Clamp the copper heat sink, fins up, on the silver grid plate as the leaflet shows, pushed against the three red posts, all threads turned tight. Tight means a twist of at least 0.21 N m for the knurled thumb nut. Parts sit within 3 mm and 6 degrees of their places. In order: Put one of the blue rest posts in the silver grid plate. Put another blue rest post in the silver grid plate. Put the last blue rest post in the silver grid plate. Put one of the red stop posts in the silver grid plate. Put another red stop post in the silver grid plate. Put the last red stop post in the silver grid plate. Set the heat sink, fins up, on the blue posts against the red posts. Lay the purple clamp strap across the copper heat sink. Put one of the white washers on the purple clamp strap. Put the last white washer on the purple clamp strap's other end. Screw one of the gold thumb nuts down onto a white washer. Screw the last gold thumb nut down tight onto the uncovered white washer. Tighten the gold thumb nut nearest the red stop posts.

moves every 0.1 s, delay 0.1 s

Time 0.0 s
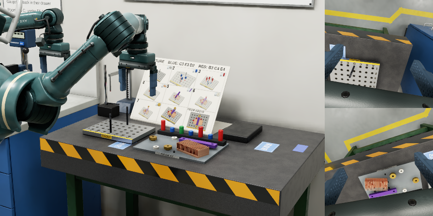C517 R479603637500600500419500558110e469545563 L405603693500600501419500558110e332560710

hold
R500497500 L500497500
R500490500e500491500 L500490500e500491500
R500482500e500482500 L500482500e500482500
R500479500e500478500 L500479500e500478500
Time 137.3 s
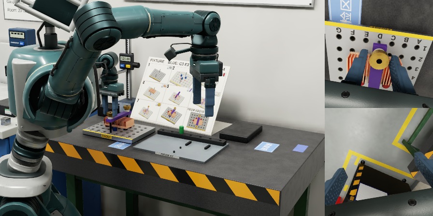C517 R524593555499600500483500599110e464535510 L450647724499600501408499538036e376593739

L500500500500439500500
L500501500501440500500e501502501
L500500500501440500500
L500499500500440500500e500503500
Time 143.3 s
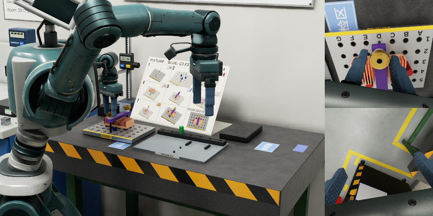C517 R524593555499600500483500599110e464534509 L450647724499600501425499566036e376593739

L500500500501440500500
L500500501500439500500e500503500
L500500500500439500500
L500500500500440500500e500502500
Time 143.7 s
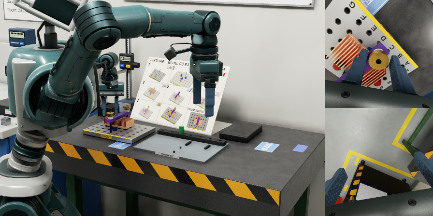C517 R524593555499600500483500599110e464535510 L450647724499600501401500483036e376593739

L500500500501440500500e500502500
L500500500500439500500
L500500500500439500500e500504499
L500500500500439500500
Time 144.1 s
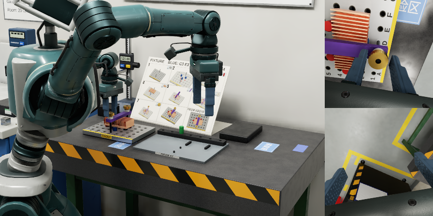C517 R524593555499600500483500599110e464535510 L450647724499600500452500412036e377594739

L500500500501439500500
L500500500501440500500e500503500
L500500500500440500500
L500500500500439500500
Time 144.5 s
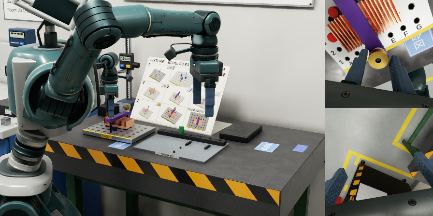C517 R524593555499600500483500599110e464535509 L450647724499600501538501408036e377595739

L500500500500439500500e500503499
L501500500501439500500
L500500500500439500500e500504499
L500500500500439500500
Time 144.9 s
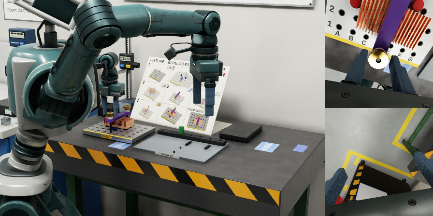C517 R524593555499600500483500599110e464535509 L450647724499600501596501472036e376596739

L500500500500439500500e500501500
L500500500500439501500e501501501
L500500500500440500500
L500500500501444500500e500504499
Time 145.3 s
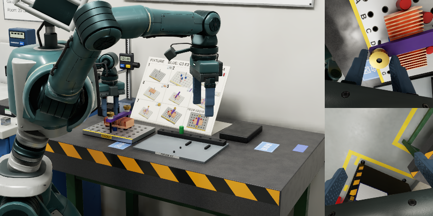C517 R524593555499600500483500599110e464535510 L450647724499600500582501558036e376597739

L500500500500464500500
hold
L500500500500498500500
hold
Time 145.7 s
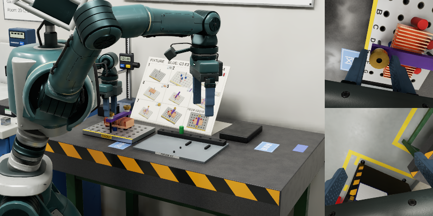C517 R524593555499600500483500599110e464535510 L450647724500600500550500587036e376598738

hold
L500500500500523500464
L500500500500546500500e500496501
L500500500500556500500
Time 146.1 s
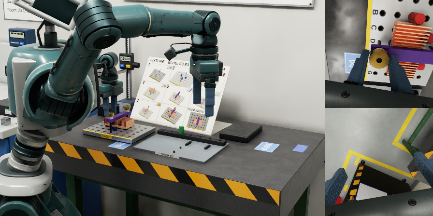C517 R524593555499600500483500599110e464535510 L450647724500600501568500573028e376597738

L499500499500556501500e501499501
L500500500500556501500
L500500500499556500500e501500500
L500500500499557500500
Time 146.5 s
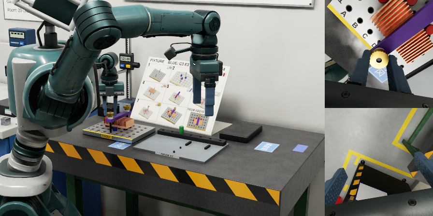C517 R524593555499600500483500599110e464535510 L450647724500600501600500499027e376596739

L500500500499557500500e501499500
L500500500500557500500
L500500500500556500500e501500500
L500500500500556500500
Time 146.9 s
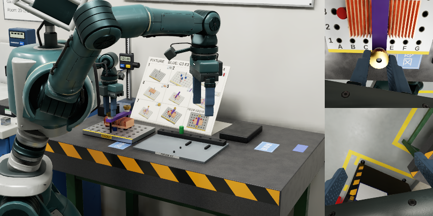C517 R524593555499600500483500599110e464535510 L450647724499600501567501425027e376595739

L501500499499557500500
L501500499499557500500e501498501
L501501499499556500500
L501501499499557500500e501501500
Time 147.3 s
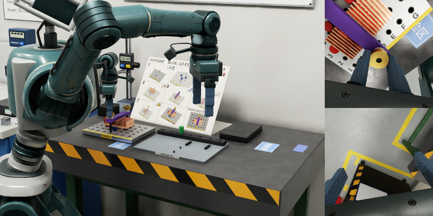C517 R524593555499600500483500599110e464535510 L450647724499600501490501401027e376594739

L501501499499557500500
L501501499499557500500
L501501498499557500500e501498501
L500501498499556501500
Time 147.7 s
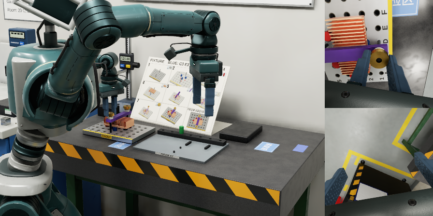C517 R524593555499600500483500599110e464535510 L450647724500600501419500441027e376593739

L500501498499556501500e501500501
L500501498499556501500
L500501498499557501500e501499501
L500501498499557501500
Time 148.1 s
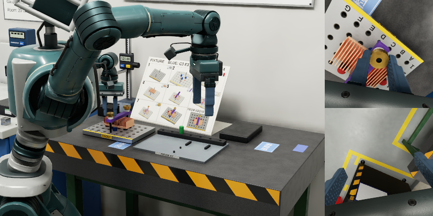C517 R524593555500600500483500599110e464535510 L450647724500600501402500519027e376593739

L500501498499557501500e501499501
L500501498499557501500
L499501498499557501500e501501500
L499501498499557501500
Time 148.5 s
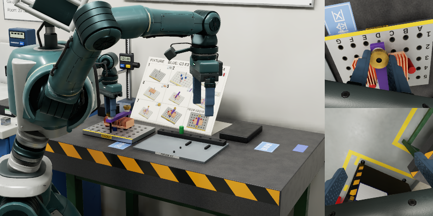C517 R524593555499600500483500599110e464535510 L450647724500600501448499586027e376592739

L499501498499553501500
L499501499499534501500
L499501499500514500500
L499501499500504500500
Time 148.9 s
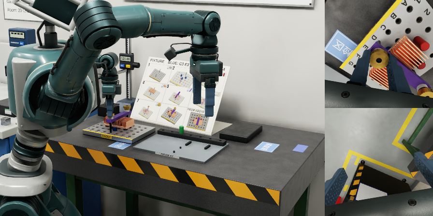C517 R524593555499600500483500599110e464535510 L450647724500600501505499600027e376592739

hold
L499501499500498501510
L499501499500479500509e501505499
L500500499500458500500
